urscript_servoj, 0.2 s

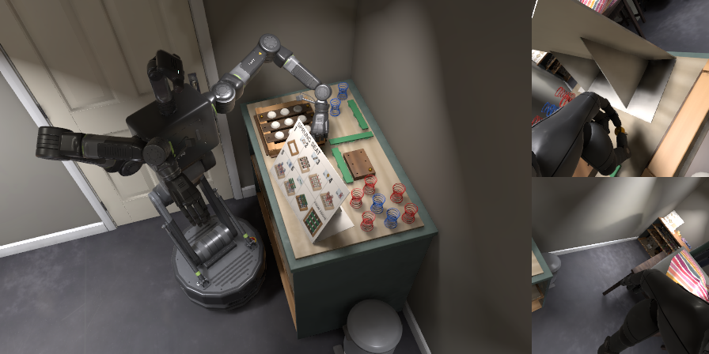R joints -10 145 39 114 -63 58 -124, 398 -175 463, 0 0 -100, 100 0 0, 96, tips 15 -12 123, 21 106 124, 4 106 125, -13 107 122, -28 104 102. L joints 74 109 -100 98 134 -54 -88, 239 522 103, 1 0 -100, -59 81 0, 4, tips 18 -34 106, 18 -60 108, 7 -45 62, -10 -42 56, -22 -42 51. Torso joints 370. Base. Camera 1188 -463 1607, -50 36 -79, 66 75 -8
servoj([-0.1694, 2.5379, 0.6781, 1.9892, -1.1014, 1.0166, -2.1698]) # right
rq_move(0) # right
set_thumb([0.015, -0.012, 0.123]) # right
set_index([0.021, 0.106, 0.124]) # right
set_middle([0.004, 0.106, 0.125]) # right
set_ring([-0.013, 0.107, 0.122]) # right
set_little([-0.028, 0.104, 0.102]) # right
servoj([1.2938, 1.8989, -1.7525, 1.7136, 2.3372, -0.9495, -1.5414]) # left
rq_move(245) # left
set_thumb([0.018, -0.034, 0.106]) # left
set_index([0.018, -0.060, 0.108]) # left
set_middle([0.007, -0.045, 0.062]) # left
set_ring([-0.010, -0.042, 0.056]) # left
set_little([-0.022, -0.042, 0.051]) # left
set_torso([0.370])
set_base([0.000, 0.000, 0.0000])

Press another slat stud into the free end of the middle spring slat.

servoj([-0.1690, 2.5383, 0.6780, 1.9898, -1.1021, 1.0161, -2.1688]) # right
servoj([1.2794, 2.0631, -1.7921, 1.8583, 2.3357, -0.9965, -1.6687]) # left
rq_move(255) # left
set_thumb([0.019, -0.045, 0.101]) # left
set_index([0.020, -0.049, 0.102]) # left
set_little([-0.021, -0.041, 0.052]) # left
